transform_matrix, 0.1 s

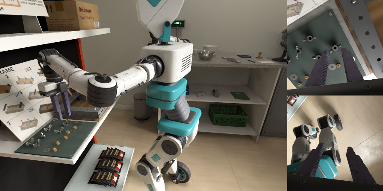R 231 -294 107, -26 14 -96, -49 -87 0, 56. L 322 517 58, 0 -1 -100, 3 -100 1, 32. Base. Camera -322 892 435, 47 -79 -40, -86 -51 -1
right matrix: 0.832 -0.491 -0.258 0.231 -0.470 -0.871 0.142 -0.294 -0.294 0.003 -0.956 0.107; gripper: 0.056
left matrix: 1.000 0.030 0.005 0.322 0.030 -1.000 -0.008 0.517 0.004 0.008 -1.000 0.058; gripper: 0.032
base: 0.000 0.000 0.000

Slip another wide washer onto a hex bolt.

right matrix: 0.832 -0.490 -0.258 0.231 -0.470 -0.871 0.141 -0.294 -0.294 0.004 -0.956 0.107
left matrix: 1.000 0.030 0.002 0.297 0.030 -1.000 -0.003 0.562 0.002 0.003 -1.000 0.052
